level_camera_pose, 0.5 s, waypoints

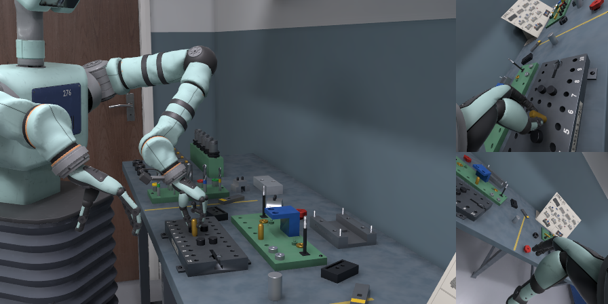R -209 316 904, 0 100 0, 100 0 -9, 81, tips 13 -10 103, 18 89 104, 3 90 105. L -85 439 1278, 0 100 0, -97 0 25, 2, tips 13 -29 104, 14 -51 105, 6 -38 53. Base. Camera 500, 0 20 98, 100 1 0
R448579476500600500600500491081t500500500i500500500m500500500 L479610569500600500403500525002t500500500i500500500m500500500 B500500500

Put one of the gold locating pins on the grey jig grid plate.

L479611569500600500403500526000t502489496i501510496m500500501
